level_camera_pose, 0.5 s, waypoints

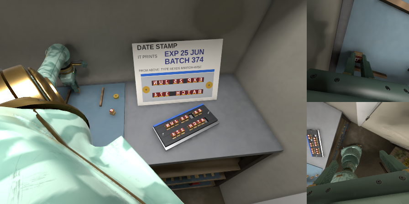R 444 135 17, 1 100 1, 69 0 -72, 110. L -413 581 569, -1 100 0, 22 0 -98, 15. Base. Head 46 51. Camera 619, 0 77 63, 100 0 0
R611534254501600501569500428110 L397645392499600500522500402015 B500500500 E500500

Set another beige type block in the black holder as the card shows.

L418635386499600499521499402000
